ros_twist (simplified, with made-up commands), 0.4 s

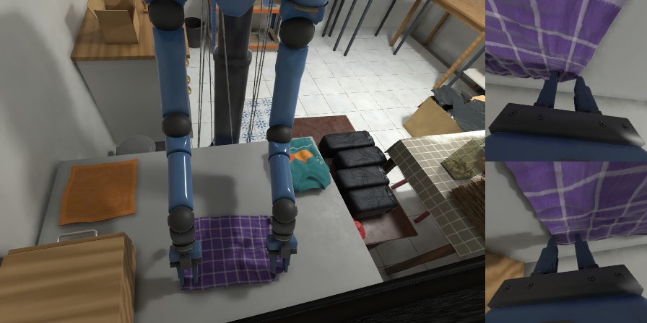R 775 -55 28, 56 14 -82, -23 97 0, 32. L 719 245 30, 57 9 -82, -15 99 0, 32. Base. Camera 921 42 900, -59 5 -81, -6 99 10

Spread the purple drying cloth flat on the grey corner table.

right_twist: {linear: {x: 0.000, y: 0.001, z: 0.105}, angular: {x: 0.00, y: 0.00, z: 0.00}}
right_gripper: {position: 0.032}
left_twist: {linear: {x: 0.000, y: -0.001, z: 0.105}, angular: {x: 0.00, y: 0.00, z: 0.00}}
left_gripper: {position: 0.032}
cmd_vel: {linear: {x: 0.000, y: 0.000}, angular: {z: 0.000}}
